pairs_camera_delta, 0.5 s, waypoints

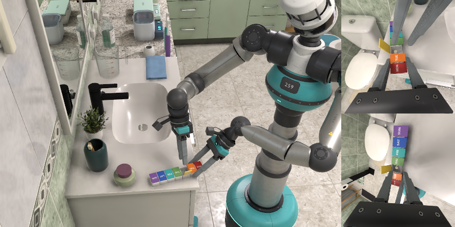R 45 160 1228, 10 91 40, -30 -35 89, 29. L 86 199 1254, -67 68 29, -31 -62 72, 41. Camera 1868, 0 -75 -66

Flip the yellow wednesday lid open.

R: position x=+3 y=+11 z=-4 rotation rx=+16.6 ry=-3.6 rz=+4.2 grip=-4 | L: position x=+1 y=+4 z=+3 rotation rx=+0.3 ry=+0.5 rz=-0.5 grip=-10
